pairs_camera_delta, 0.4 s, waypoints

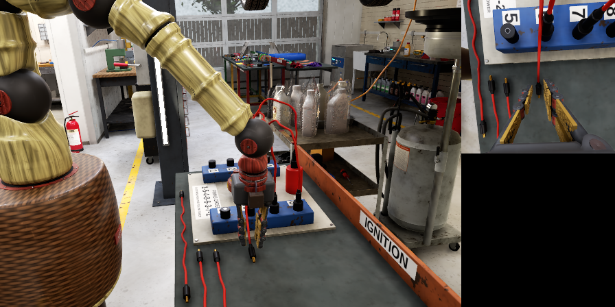R 51 208 869, 1 87 50, 99 -7 12, 25. Base. Camera 548, -4 -94 -34

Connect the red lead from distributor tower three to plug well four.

position x=+0 y=+22 z=+13 rotation rx=+0.0 ry=+0.1 rz=-0.2 | base forward=+0 left=+0 turn_left=+0.0
